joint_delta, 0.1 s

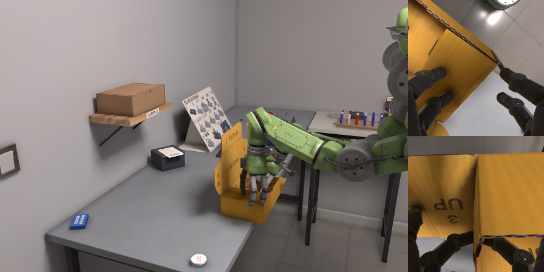R joints -14 -13 28 90 23 -98 -45, 522 -114 880, 42 -1 -91, 2 100 -1, 126, tips 19 -77 146, 18 80 144, -18 6 138, -18 -8 139. L joints -14 -17 72 53 46 -134 8, 489 112 953, 5 5 -100, -58 81 1, 67, tips 19 38 146, 18 -45 146, -18 -38 146, -18 37 147. Torso joints 790. Base. Camera 193 1173 1525, 38 -87 -31, -92 -40 -2

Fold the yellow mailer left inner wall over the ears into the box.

R500501501498500499500494t501513505i500491504m500489495r500510496 L500502500498499499502499t500500500i500501501m500500500r500500500 B500500500
